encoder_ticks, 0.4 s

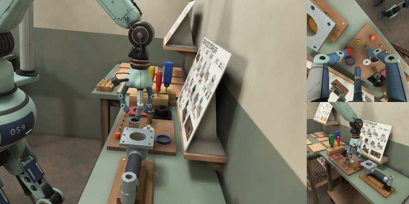R joints -12 27 100 -3 46 -106, 481 102 144, 0 -1 -100, -50 87 -1, 55, tips 0 -35 146, 30 17 147, -31 18 147. Torso joints 279. Base. Camera 747 -571 466, -28 89 -37, 94 33 8
1912,2356,3184,2014,2570,844,55,0,-35,146,30,17,147,-31,18,147,279,0,0,2048

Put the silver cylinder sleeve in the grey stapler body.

1814,2383,3222,1997,2510,955,58,0,-37,146,32,18,146,-32,18,147,279,0,0,2048
